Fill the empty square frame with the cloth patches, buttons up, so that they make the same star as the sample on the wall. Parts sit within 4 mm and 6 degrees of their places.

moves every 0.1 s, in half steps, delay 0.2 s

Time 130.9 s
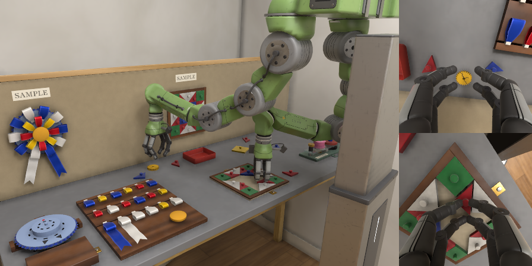C518 R560641538500600500495500400008t518489646i518513646m482507646r482496646e635593548 L455627566500600500429500429032t518524646i518476646m482476646r482524647e514572517

R509500496
hold
hold
hold
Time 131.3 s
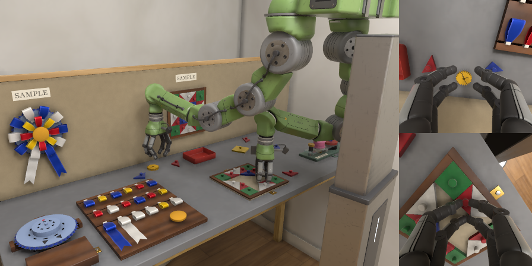C518 R562641537500600500495500400008t518489646i518513646m482507646r482496646e637593549 L455627566500600500429500429032t518524646i518476646m482476646r482524647e514572517

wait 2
Rt500505498i500493498m500492497r500508497 L506500504
Rt500501500i500499500m500499500r500501500 L510504511
Rt500499500i500501500m500501500r500499500 L520510528
Rt500498500i500501500m500502500r500499500 L532514547501500502500
Rt500498499i500502499m500502499r500498499 L543518566
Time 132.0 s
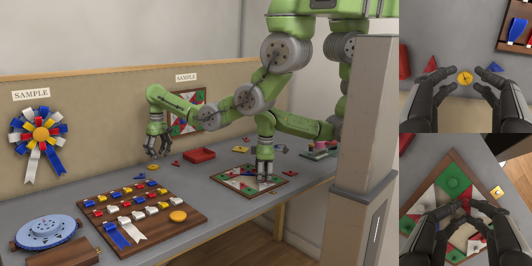C518 R562641537500600500495500400009t518488646i518513646m482508646r482496647e637593549 L456627567500600500429500429032t518524646i518476646m482476646r482524647e514572517

Rt500498499i500503499m500502499r500498499 L549524574
Rt500494500i500507500m500509500r500489500 L545524570
R502498499i500506501r500487501 L538522555
R504488498t500497501i500502501m500507501 L525516534
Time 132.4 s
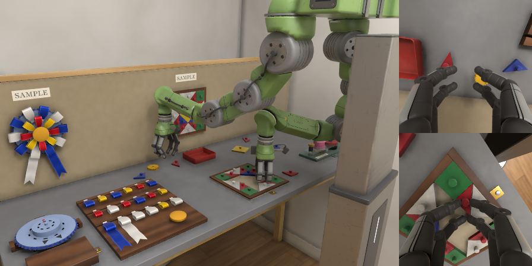C518 R562641537500600500495500400014t518485646i518516646m482510646r482494646e637593549 L464632581500600500429500429032t518524646i518476646m482476646r482524647e517570524

R504476500r500494500 L512510516
R515466508502502499500 L504502505
R530462521502506499500m500501500e525478501 Le500502500
R552468539500510500500
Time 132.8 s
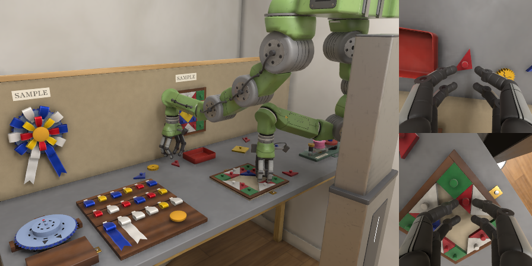C518 R562638538500600500495500400023t518481647i518520647m482518646r482481647e637592549 L470636589499600500429499429032t518524646i518476646m482476646r482524647e518567530

R573480556500512500500
R588494567500514500500
R589506570502514499500
R581516561502512499500
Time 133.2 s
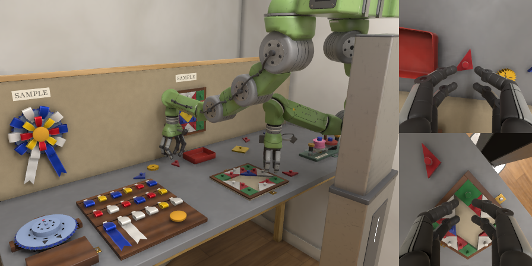C518 R573632546500600500489500401023t518481647i518520647m482519646r482480647e648588548 L470636589500600500429500429032t518524646i518476646m482476646r482524647e518568529

R563520547502510499500
R540518527502508499500
R519512513
R507506505
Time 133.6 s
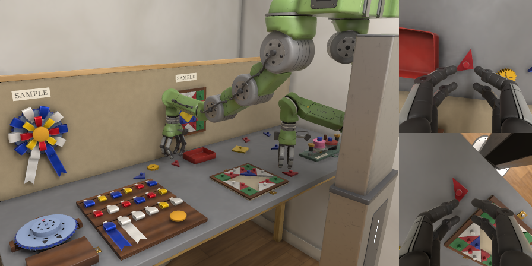C518 R590634559499600500479500402023t518481647i518519647m482519646r482480647e663584538 L470636590500600500429500429032t518524646i518476646m482476646r482524647e518568529

hold
hold
hold
hold
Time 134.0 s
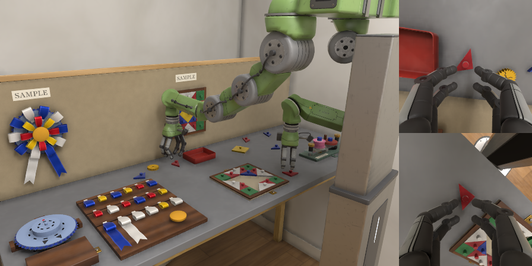C518 R592636561500600500478500402023t518481647i518519647m482519646r482480647e665583536 L470636589500600500429500429032t518524646i518476646m482476646r482524647e518568529

hold
hold
R499516498
R499530498
R499528498
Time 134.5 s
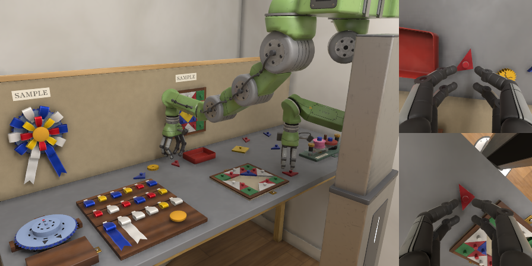C518 R592636561500600500478500402023t518481647i518519647m482519646r482480647e665583536 L470636589500600500429500429032t518524646i518476646m482476646r482524647e518568529

R499520498
R499510498500500500500
R501502497
hold
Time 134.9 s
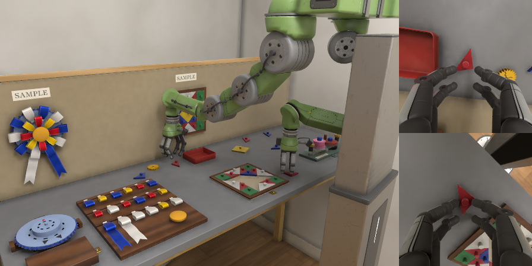C518 R592642561500600500478500403023t518481647i518519647m482519646r482480647e665585536 L470636590500600500429500429032t518524646i518476646m482476646r482524647e518568529

hold
R502500499
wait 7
Rt500502500i500498500m500499500r500502500
Rt500505500i500495500m500495500r500505500
Rt500505500
Rt500505500i500495500m500495500r500505500
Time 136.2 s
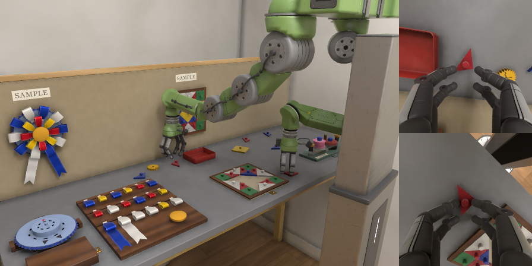C518 R592642561500600500478500402021t518482647i518518647m482519646r482481647e665585536 L470636590500600500429500429032t518524646i518476646m482476646r482524647e518568529

Rt500505500i500495500m500495500r500505500
Rt500501500i500495500m500495500r500505500
Ri500499500m500495500r500505500
Rm500495500r500505500
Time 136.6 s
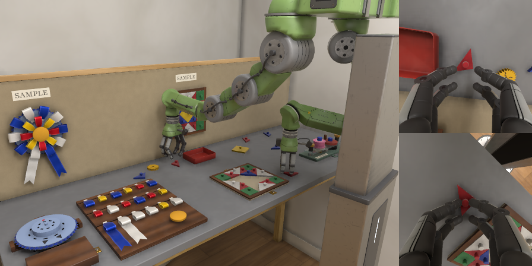C518 R592642561500600500478500402011t518487647i518514647m482513647r482487647e665585536 L470636590500600500429500429032t518524646i518476646m482476646r482524647e518568529

Rm500495500r500505500
Ri500499500m500497500r500503500
Rt500506497i500492497m500495497r500505497
Rt500510496i500486494m500489494r500510494
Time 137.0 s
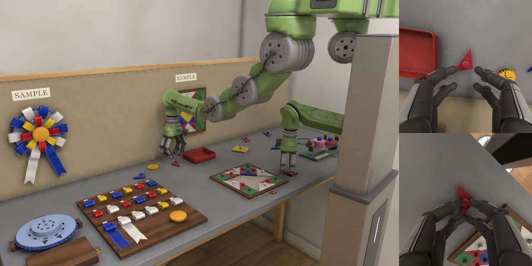C518 R592642561500600500478500402011t518486647i518513647m482507647r482493647e665585536 L470636589500600500429500429032t518524646i518476646m482476646r482524647e518568529

Rt500513495i500482492m500485492r500515492
R499492498t500512495
R499482498m500487493
R490470494
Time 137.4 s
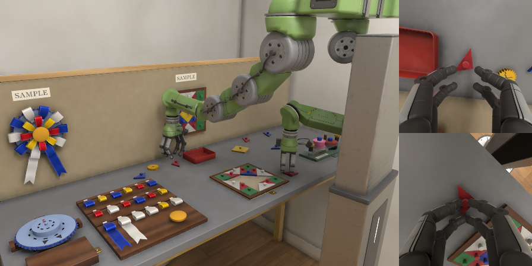C518 R592642561500600500478500402008t518488646i518512646m482505645r482494645e665585536 L470636590500600500429500429032t518524646i518476646m482476646r482524647e518568529

R479464488
R456468479
R433476472
R418486464500498500500
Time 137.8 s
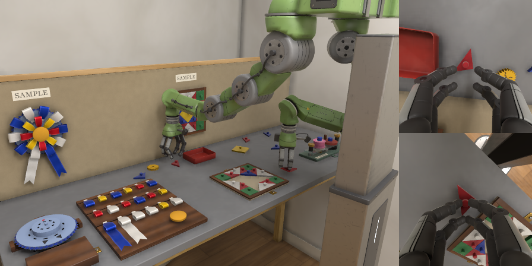C518 R588636559500600500478500402008t518488646i518512646m482505645r482494645e663585538 L470636589500600500429500429032t518524646i518476646m482476646r482524647e518568529

R410496461
R418500464
R435500471498498501500
R460500482
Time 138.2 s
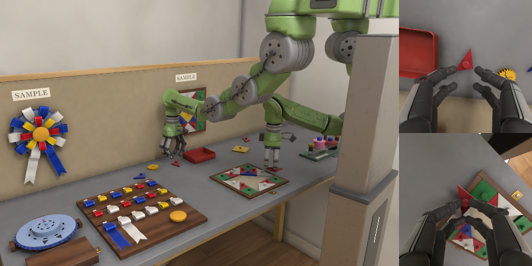C518 R570634552500600501479501402008t518488646i518512646m482505645r482494645e647589546 L470636590500600500429500429032t518524646i518476646m482476646r482524647e518568529

R482500491
R496500495
hold
hold
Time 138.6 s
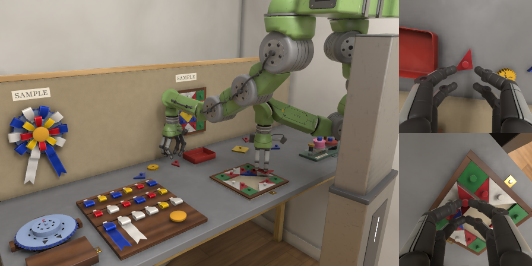C518 R562634549500600500479500402008t518488646i518512646m482505645r482494645e637590548 L470636589500600500429500429032t518524646i518476646m482476646r482524647e519568529

hold
hold
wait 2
R500508500 L504512498t500496500i500504500m500504500r500496500
R500518500 L504528498i500505500m500505500r500495500
